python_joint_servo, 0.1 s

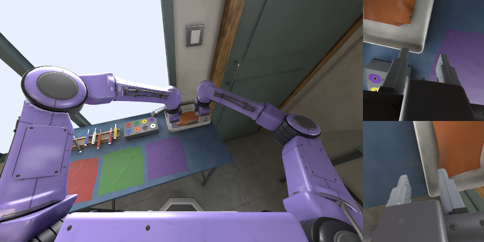R joints 83 29 93 82 -68 -102 -20, 581 -106 107, 9 3 -100, 96 26 9, 43. L joints 119 8 45 87 -41 -65 1, 540 47 106, 9 2 -100, -96 -26 -9, 43. Torso joints 743. Base. Head 0 52. Camera 126 -1 652, 62 0 -79, 0 -100 0
right.servo_j([1.445, 0.501, 1.625, 1.426, -1.184, -1.776, -0.356])
right.gripper.move(0.043)
left.servo_j([2.079, 0.142, 0.779, 1.511, -0.709, -1.132, 0.018])
left.gripper.move(0.043)
torso.move(0.743)
base.move(0.000, 0.000, 0.000)
head.move(0.000, 0.908)

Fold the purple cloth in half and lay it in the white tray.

right.servo_j([1.458, 0.501, 1.588, 1.573, -1.156, -1.795, -0.198])
left.servo_j([2.167, 0.274, 0.743, 1.759, -0.787, -1.066, 0.061])
base.move(0.000, 0.000, 0.001)
head.move(-0.003, 0.910)
